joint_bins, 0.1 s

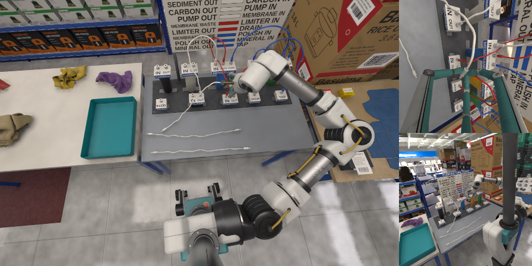R joints 127 60 -99 104 -97 80 -99, 647 -266 1036, 54 -4 -84, 67 -59 45, 6, tips 0 -13 198, 4 6 196, -4 6 196. Torso joints 242. Base. Camera 155 -18 1739, 35 -5 -93, -16 -99 0

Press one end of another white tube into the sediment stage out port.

124 126 131 127 124 118 139 42 128 128 128 128 128 128 128 128 128 128 128 128 128
